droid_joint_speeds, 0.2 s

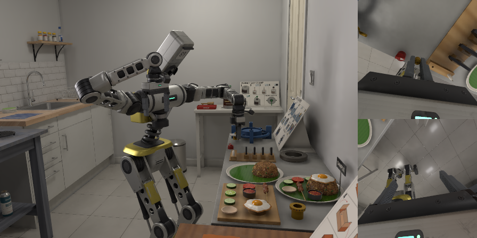R joints 142 70 -105 120 -57 110 -126, 300 -290 325, 0 0 -100, 0 -100 0, 110. L joints 73 79 -79 126 84 -87 91, 337 316 86, 1 0 -100, 70 -71 1, 14. Torso joints 377. Base. Camera 1190 -1188 534, -64 74 -19, 76 65 -4

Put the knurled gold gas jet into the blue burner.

[0.00, 0.00, 0.00, 0.00, 0.00, 0.00, 0.00, 0.00, -0.02, 0.59, 0.14, -0.11, 0.19, 0.01, 0.85, 1.00, 0.000, 0.000, 0.000, 0.00]
